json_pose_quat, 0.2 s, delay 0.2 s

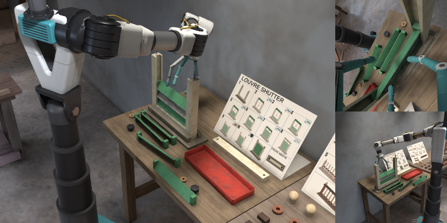R 577 -144 215, -45 20 -87, 79 -35 -50, 92, tips 0 -52 199, 45 27 199, -46 27 199. Base. Camera -870 -965 1206, 71 42 -56, 52 -86 0
{"arm": {"position": [0.577, -0.144, 0.215], "rotation": [0.216, -0.811, -0.526, 0.140], "gripper": 0.092, "thumb": [0.000, -0.052, 0.199], "index": [0.045, 0.027, 0.199], "middle": [-0.046, 0.027, 0.199]}, "base": [0.000, 0.000, 0.000]}

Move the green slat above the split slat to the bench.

{"arm": {"position": [0.561, -0.137, 0.187], "index": [0.045, 0.026, 0.199], "middle": [-0.046, 0.026, 0.199]}}
